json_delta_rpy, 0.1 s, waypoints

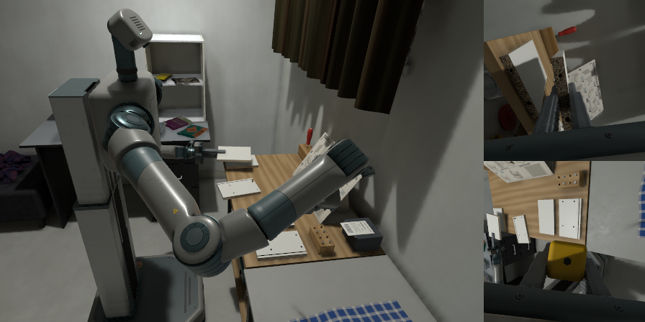R 571 -408 393, 0 54 -84, -14 -83 -54, 42. L 425 477 79, 99 -15 1, -3 -14 99, 16. Base. Camera 263 -1051 909, 15 86 -50, 99 -15 4

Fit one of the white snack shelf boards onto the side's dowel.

{"right": {"position": {"x": 0.0, "y": 0.6, "z": 1.1}, "grip": 0.25}, "left": {"position": {"x": 31.3, "y": -40.4, "z": 47.5}, "rotation": {"roll": 16.3, "pitch": 0.0, "yaw": -20.5}, "grip": 0.00}, "base": {"forward": 0.0, "left": -0.5, "turn_left": 0.0}}
